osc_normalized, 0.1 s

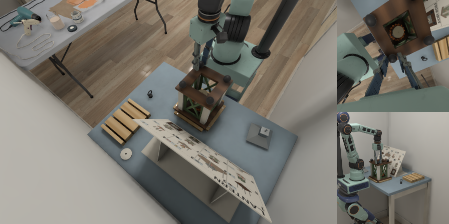R 263 -13 220, 0 0 -100, 98 -22 1, 34. Base. Camera 692 203 698, -33 -33 -88, -63 78 -6

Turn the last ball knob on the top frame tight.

[0.005, 0.000, 0.000, 0.001, 0.001, 0.331, 0.50, 0.000, 0.000, 0.000]
